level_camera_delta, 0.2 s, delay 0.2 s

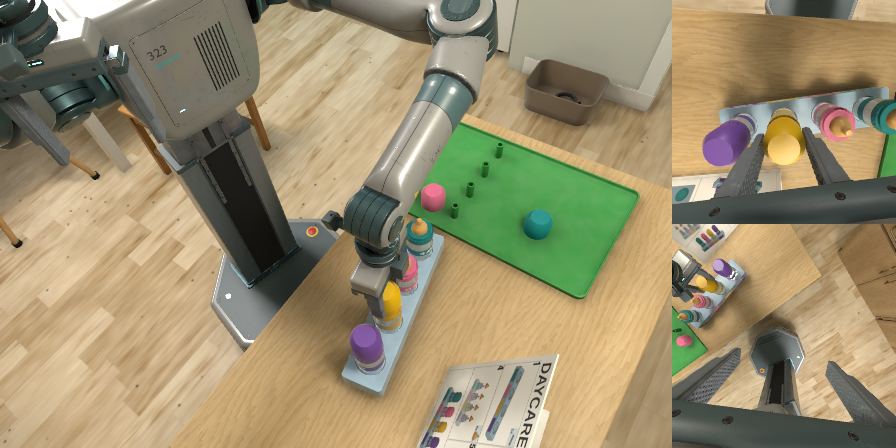R -380 453 474, 1 100 0, -99 1 -17, 128. L -30 840 402, 0 100 0, 42 0 91, 55. Base. Camera 998, -12 82 56, 99 14 0

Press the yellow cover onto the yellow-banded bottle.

R500500500500500500500 L500508501500500500499 B500500500
